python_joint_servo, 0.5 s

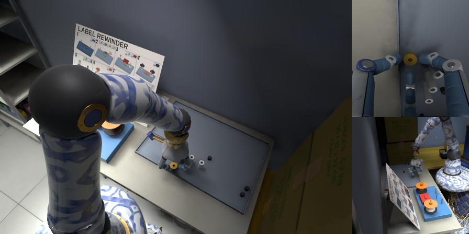R joints 16 13 -17 133 7 34 12, 333 -171 38, 0 0 -100, 64 -77 0, 36, tips 0 -26 146, 23 13 146, -22 13 146. Torso joints 505. Camera -12 -192 756, 61 5 -79, 12 -99 4
arm.servo_j([0.280, 0.228, -0.301, 2.324, 0.119, 0.599, 0.205])
arm.gripper.move(0.036)
arm.move_thumb(0.000, -0.026, 0.146)
arm.move_index(0.023, 0.013, 0.146)
arm.move_middle(-0.022, 0.013, 0.146)
torso.move(0.505)

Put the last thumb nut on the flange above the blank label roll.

arm.servo_j([0.287, 0.250, -0.294, 2.330, 0.133, 0.572, 0.192])
arm.gripper.move(0.035)
arm.move_thumb(0.000, -0.025, 0.147)
arm.move_index(0.022, 0.013, 0.147)
